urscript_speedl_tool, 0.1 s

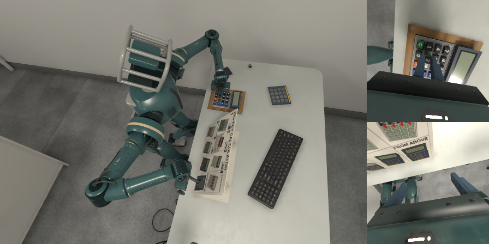R -102 948 182, 0 100 0, -26 0 -96, 110. L 113 1078 757, 5 98 19, 97 0 -26, 15. Base. Camera 1134, -11 88 46, 99 12 0

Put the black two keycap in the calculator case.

speedl(in_tool([0.000, 0.000, 0.000, 0.00, 0.00, 0.00]), a=5) # right
rq_move(0) # right
speedl(in_tool([-0.006, 0.001, 0.031, 0.00, 0.00, 0.00]), a=5) # left
rq_move(226) # left
set_base([0.000, 0.000, 0.00])
